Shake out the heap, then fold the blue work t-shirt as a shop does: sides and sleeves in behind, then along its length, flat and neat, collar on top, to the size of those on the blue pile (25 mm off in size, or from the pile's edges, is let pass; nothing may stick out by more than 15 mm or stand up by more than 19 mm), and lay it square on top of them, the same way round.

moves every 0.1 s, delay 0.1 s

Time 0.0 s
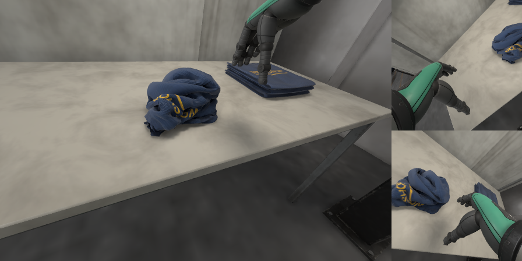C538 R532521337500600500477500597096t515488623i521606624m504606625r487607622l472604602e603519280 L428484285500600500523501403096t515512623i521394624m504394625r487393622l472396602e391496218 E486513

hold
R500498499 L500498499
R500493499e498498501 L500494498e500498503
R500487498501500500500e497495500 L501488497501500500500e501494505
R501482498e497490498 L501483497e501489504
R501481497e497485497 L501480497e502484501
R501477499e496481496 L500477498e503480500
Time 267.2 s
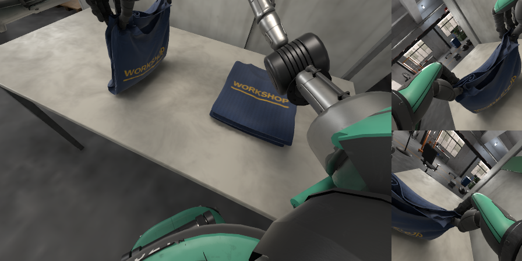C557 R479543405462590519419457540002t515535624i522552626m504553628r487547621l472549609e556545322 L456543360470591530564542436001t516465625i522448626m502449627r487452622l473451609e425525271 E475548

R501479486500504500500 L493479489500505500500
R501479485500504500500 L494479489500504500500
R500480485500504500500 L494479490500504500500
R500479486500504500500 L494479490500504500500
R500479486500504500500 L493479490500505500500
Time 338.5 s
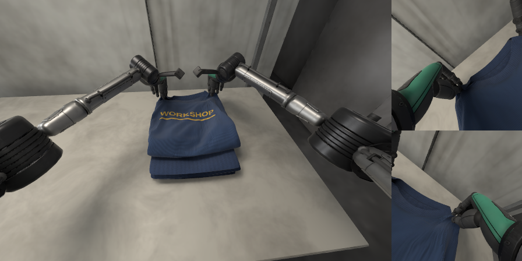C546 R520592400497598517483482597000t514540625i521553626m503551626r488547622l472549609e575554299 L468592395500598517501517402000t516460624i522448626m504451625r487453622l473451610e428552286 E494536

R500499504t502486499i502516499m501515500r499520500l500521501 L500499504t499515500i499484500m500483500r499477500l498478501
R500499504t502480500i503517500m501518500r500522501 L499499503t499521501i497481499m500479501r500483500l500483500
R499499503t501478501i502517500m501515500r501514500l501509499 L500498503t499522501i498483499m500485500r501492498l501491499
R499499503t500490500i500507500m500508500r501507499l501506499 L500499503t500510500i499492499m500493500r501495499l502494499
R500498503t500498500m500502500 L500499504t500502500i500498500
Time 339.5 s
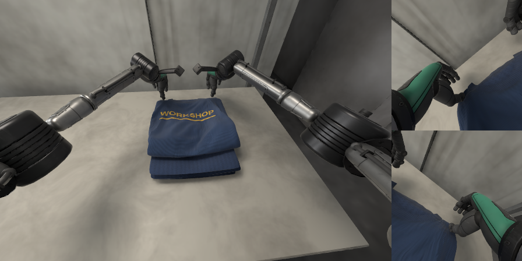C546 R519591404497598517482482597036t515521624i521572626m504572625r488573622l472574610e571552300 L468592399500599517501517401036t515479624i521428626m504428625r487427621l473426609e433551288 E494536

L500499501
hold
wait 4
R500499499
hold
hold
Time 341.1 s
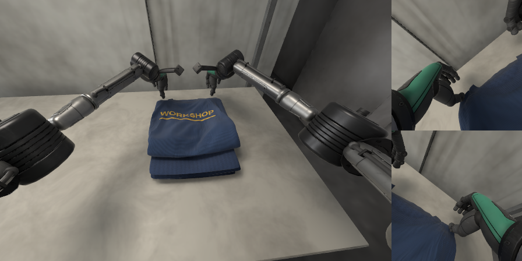C546 R519590406496598519483481597036t515521624i521572626m504572625r488573622l472574610e569552300 L467591401500598520501520402036t515479624i521428626m504428625r487427621l473426609e434550288 E494536

R500497508504500500500 L499498508503500501500
R499496507503500500500 L500497507503500501500
R500492505 L499492505502500500500
R499487503 L500487502
R500484501 L500484501
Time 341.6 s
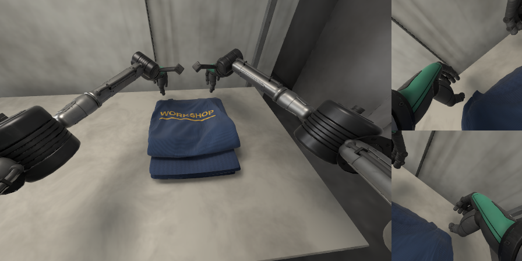C546 R519588409496597523483476596036t515521624i521572626m504572625r488573622l472574610e567551301 L467589404500597524501524403036t515479624i521428626m504428625r487427621l473426609e437549289 E494536

R500484499 L500483499
R502481493 L501481493
R503478486499500500500 L502478486499500500500
R502476481 L501477481498500500500
R502476480498500500500 L502476480498500500500
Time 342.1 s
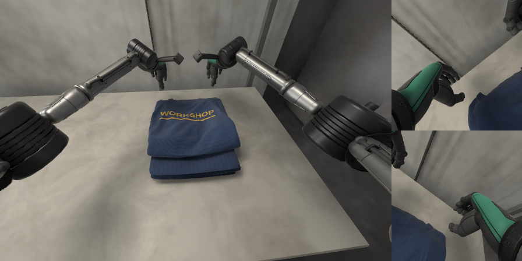C546 R519579406496597523483477596036t515521624i521572626m504572625r488573622l472574610e570549301 L468579401500597524501524403036t515479624i521428626m504428625r487427621l473426609e433547288 E494536

R502477480 L502477480498500500500
R502478482498500500500e514491498 L502478482498500500500e485492497
R501486488 L501486488
hold
hold
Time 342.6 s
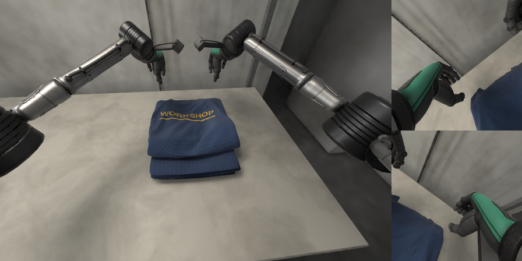C545 R520569398496598521483479596036t515521624i521572626m504572625r488573622l472574610e578546300 L468570393499598522501522402036t515479624i521428626m504428625r487427621l473426609e424545287 E494536

hold
hold
hold
hold
L500498499
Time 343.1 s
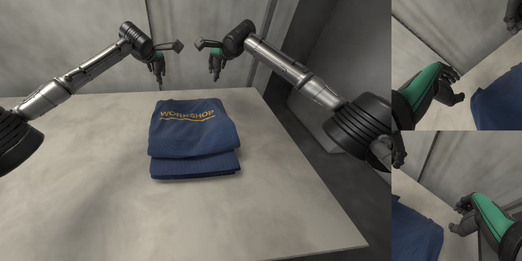C546 R520570398496598521483479596036t515521624i521572626m504572625r488573622l472574610e578546299 L468570393500598521501521402036t515479624i521428626m504428625r487427621l473426609e424545287 E494536

hold
hold
hold
B496500500
B485501500
B469503500
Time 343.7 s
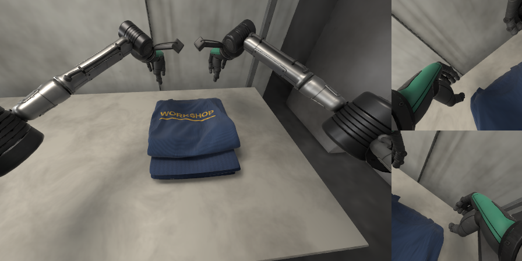C546 R520570398496598521483479596036t515521624i521572626m504572625r488573622l472574610e578546299 L468570393500598521501521402036t515479624i521428626m504428625r487427621l473426609e424545286 E494536

B454505500
B444506500
B440506500
B443505500
B452504500
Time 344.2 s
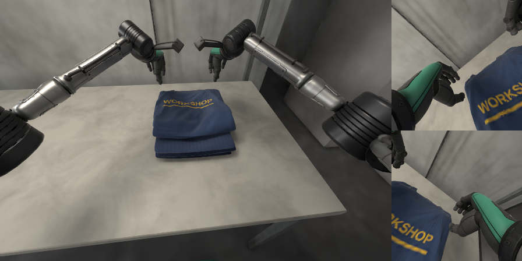C545 R520569399496598521483479596036t515521624i521572626m504572625r488573622l472574610e578546300 L468570393500598521501521402036t515479624i521428626m504428625r487427621l473426609e425545287 E494536

B467503500
B483502500
hold
hold
hold
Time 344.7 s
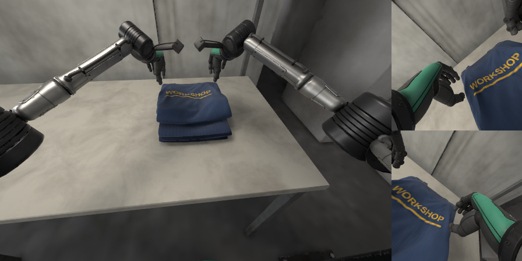C545 R520569399496598521483478596036t515522624i521572626m504572625r488573622l472574610e578547300 L468570393500598522501522402036t515479624i521428626m504428625r487427621l473426609e424545288 E494536

hold
hold
hold
hold
hold
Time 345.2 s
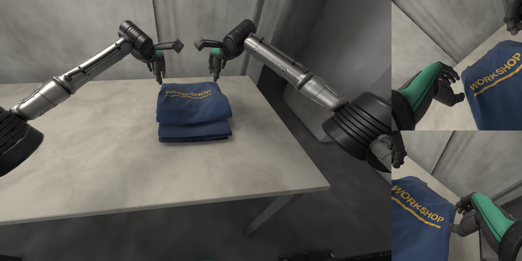C545 R520569398496598521483479596036t515522624i521572626m504572625r488573622l472574610e578546300 L468570393500598521501521402036t515479624i521428626m504428625r487427621l473426609e424545287 E494536

hold
hold
R503500487504500501500t500498500i500502500m500502500r500502500l500503500 L503500487504500500500t500502500i500498500m500498500r500498500l500497500
R506502475508500501500 L507502475508500500500
R508505467511500502500 L509504466511500500500
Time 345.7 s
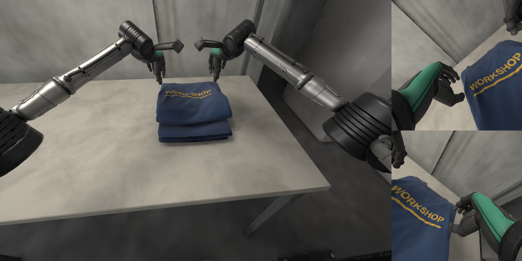C546 R520570397495597522483477596036t515521624i521572626m504572625r488573622l472575610e580547298 L469570392500597523501523403037t515479624i521427626m504427625r487427621l473425610e423545286 E494536

R507503466511499502500 L509503466511500500500
R507504467511499502500 L509504466511500500500
R507504468510499502500 L509504468510501500500
R507505468510499502500 L509504468510501500500e482511485
R507504467510499502500 L508504468510500500500e484510485
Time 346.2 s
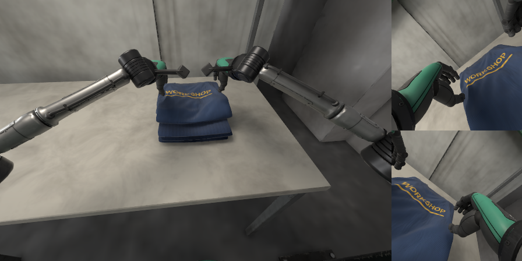C546 R524571382492591540483459590039t515520624i521574626m504574625r488574622l472577610e598555288 L473572376500591541501541409040t515481624i521426626m504426625r487425621l473423610e410554277 E494536

R507504467511499502500 L509504467511500500500e486512485
R507505469510499502500 L508505469511500500500e489513486
R505508475509500502500 L506508475509500500500
R503511482508500501500 L503510481508500500500
R502513485507500501500 L502512485507500500500
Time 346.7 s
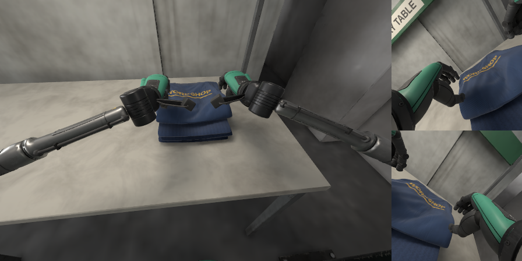C545 R527574367489582556484443580039t515520624i521574626m504574625r488574622l472577610e610558276 L477574362500582557501557418040t515481624i521426626m504426625r487425621l473423610e403560270 E494536

R502513486507500501500e508504487 L501513485507500500500
R501512485507500502500 L502513485507500500500
R501512485507500502500 L501512485507500500500
R501512485507500501500 L502513485507500500500
R501511486507500501500 L501511486507500500500
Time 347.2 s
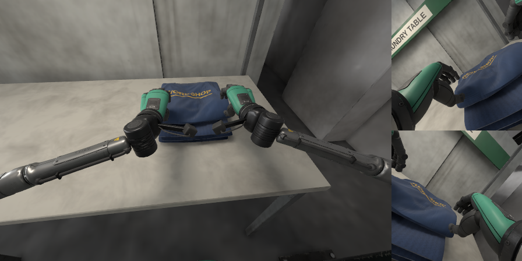C545 R528580360487574566486433573039t515520624i521574626m504574625r488574622l472577610e613561269 L478580354500574567501567426040t515481624i521426626m504426625r487425621l473423610e401566265 E494536

R501508491 L501508491
L500503497502500500500
L500500500
R500500500
hold
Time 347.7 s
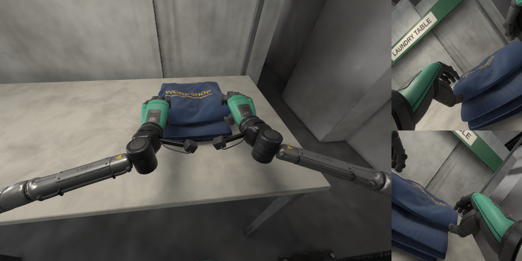C546 R529583357486569571486428568039t515520624i521574626m504574625r488574622l472577610e615563265 L478583351500569572501572431040t515481624i521426626m504426625r487425621l473423609e400569262 E494536

hold
hold
L499500501
hold
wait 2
R500503502499500500500 L500503501498500500500
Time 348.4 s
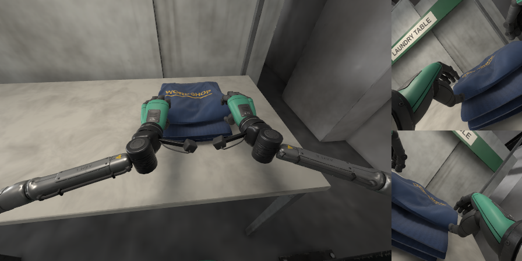C546 R529583356486570570486428568039t515520624i521574626m504574625r488574622l472577610e615563265 L478583351500569572501572431040t515481624i521426626m504426625r487425621l473423610e400569262 E494536

R499506505497500499500 L501506502496500500500
R499508507495499499500 L501508502495500500500
R499508507495499499500 L501508502495500500500e501496504
R500508507495500499500 L500508502495500500500
R499507506496500499500 L500507503495500500500
